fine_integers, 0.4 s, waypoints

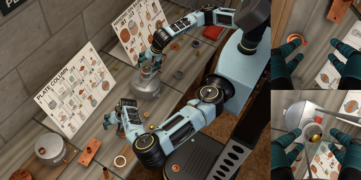R 467 3 201, 25 12 -96, 88 38 28, 55, tips 19 -36 131, 19 36 131, -19 36 131, -19 -36 131. L 430 349 120, 30 9 -95, 82 48 31, 56, tips 19 36 131, 19 -36 131, -19 -36 131, -19 36 131. Base. Camera -19 843 1358, 32 -48 -82, -83 -56 0
46673,330,20121,16265,24870,3554,5491,1884,-3555,13062,1857,3556,13105,-1857,3560,13087,-1857,-3560,13087,43001,34925,12048,14638,25084,3430,5574,1895,3620,13084,1857,-3573,13075,-1857,-3558,13094,-1857,3569,13087,0,0,0

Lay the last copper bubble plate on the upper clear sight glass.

46689,265,26871,16268,24868,3553,5607,1884,-3579,13063,1857,3618,13108,-1857,3622,13090,-1857,-3630,13088,42032,32941,9130,10411,28101,1626,5614,1894,3599,13086,1857,-3601,13078,-1857,-3510,13101,-1857,3601,13089,11,3,3
